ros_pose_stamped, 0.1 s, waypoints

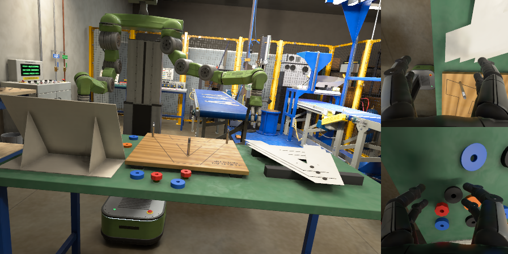R 457 -212 55, -1 -1 -100, 16 99 -1, 73, tips 18 -45 147, 18 44 147, -18 44 147, -18 -44 147. L 376 711 153, 0 0 -100, 100 -2 0, 126, tips 18 74 147, 18 -74 147, -18 -74 147, -18 74 147. Base. Camera 1782 347 402, -98 1 -21, -1 100 8
right_pose: {position: {x: 0.4571, y: -0.2124, z: 0.0548}, orientation: {x: -0.080, y: -0.997, z: 0.004, w: 0.002}}
right_gripper: {position: 0.0733}
right_thumb: {thumb_x: 0.0184, thumb_y: -0.0449, thumb_z: 0.1470}
right_index: {index_x: 0.0184, index_y: 0.0444, index_z: 0.1469}
right_middle: {middle_x: -0.0184, middle_y: 0.0444, middle_z: 0.1469}
right_ring: {ring_x: -0.0184, ring_y: -0.0444, ring_z: 0.1469}
left_pose: {position: {x: 0.3763, y: 0.7111, z: 0.1526}, orientation: {x: -0.714, y: -0.700, z: 0.000, w: 0.001}}
left_gripper: {position: 0.1261}
left_thumb: {thumb_x: 0.0184, thumb_y: 0.0740, thumb_z: 0.1466}
left_index: {index_x: 0.0184, index_y: -0.0741, index_z: 0.1465}
left_middle: {middle_x: -0.0184, middle_y: -0.0741, middle_z: 0.1465}
left_ring: {ring_x: -0.0184, ring_y: 0.0741, ring_z: 0.1465}
base: {forward: 0.0000, left: 0.0000, turn_left: 0.000}

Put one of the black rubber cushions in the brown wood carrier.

right_pose: {position: {x: 0.4832, y: -0.1953, z: 0.0579}, orientation: {x: -0.278, y: -0.960, z: 0.001, w: -0.001}}
right_gripper: {position: 0.0742}
right_thumb: {thumb_x: 0.0184, thumb_y: -0.0447, thumb_z: 0.1470}
right_index: {index_x: 0.0184, index_y: 0.0452, index_z: 0.1470}
right_middle: {middle_x: -0.0184, middle_y: 0.0452, middle_z: 0.1470}
right_ring: {ring_x: -0.0184, ring_y: -0.0452, ring_z: 0.1470}
left_pose: {position: {x: 0.3761, y: 0.7119, z: 0.1517}, orientation: {x: -0.714, y: -0.700, z: -0.002, w: 0.000}}
base: {forward: 0.0002, left: 0.0005, turn_left: 0.000}
